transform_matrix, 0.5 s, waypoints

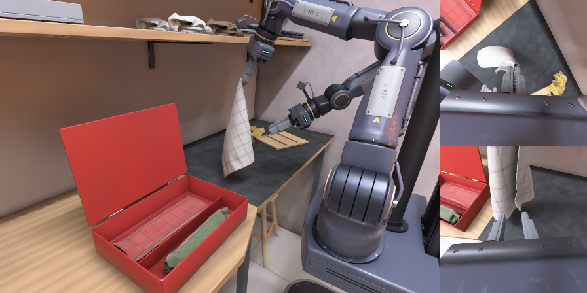R 353 -44 209, 76 36 -54, 43 -90 0, 30. L 447 0 376, 41 0 -91, 64 -71 29, 2. Base. Camera 56 736 471, 51 -77 -38, -83 -56 2
right matrix: 0.487 0.433 0.758 0.353 0.236 -0.901 0.363 -0.044 0.841 0.002 -0.541 0.209; gripper: 0.030
left matrix: 0.652 0.638 0.410 0.447 0.701 -0.713 -0.003 0.000 0.290 0.289 -0.912 0.376; gripper: 0.002
base: 0.000 0.000 0.000

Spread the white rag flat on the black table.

right matrix: 0.470 0.371 0.801 0.383 0.183 -0.929 0.322 -0.027 0.863 -0.005 -0.505 0.188
left matrix: 0.651 0.639 0.410 0.447 0.702 -0.712 -0.004 0.001 0.290 0.290 -0.912 0.376; gripper: 0.000
base: 0.000 0.001 0.000
